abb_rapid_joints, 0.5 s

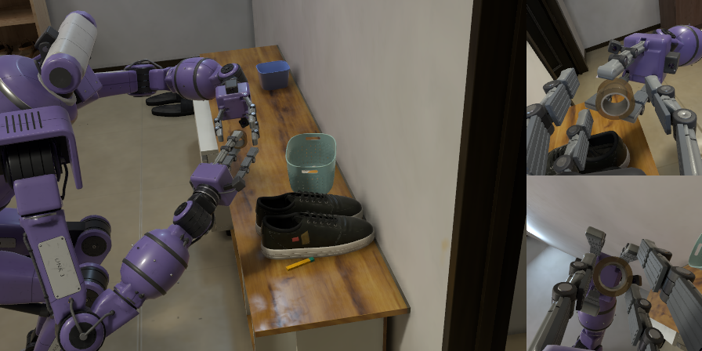R joints 45 34 -4 128 94 -22 -152, 618 -4 701, 55 79 28, 26 15 -95, 41. L joints 76 73 -23 107 144 -56 -74, 619 38 718, -8 -98 -17, -99 10 -7, 70. Torso joints 59. Camera 510 -1482 1485, 9 86 -51, 99 -15 -7
T_ROB_R: MoveAbsJ [44.7,33.9,-3.9,128.0,94.4,-22.3,-152.1], vmax, fine, tool0;
T_ROB_R: g_MoveTo 41.0;
T_ROB_L: MoveAbsJ [75.6,73.2,-22.9,106.5,143.7,-55.9,-74.3], vmax, fine, tool0;
T_ROB_L: g_MoveTo 70.0;
Set_torso [59.4];

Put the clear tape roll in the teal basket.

T_ROB_R: g_MoveTo 31.4;
T_ROB_L: MoveAbsJ [76.0,73.2,-22.8,106.6,143.6,-55.8,-73.8], vmax, fine, tool0;
T_ROB_L: g_MoveTo 37.0;
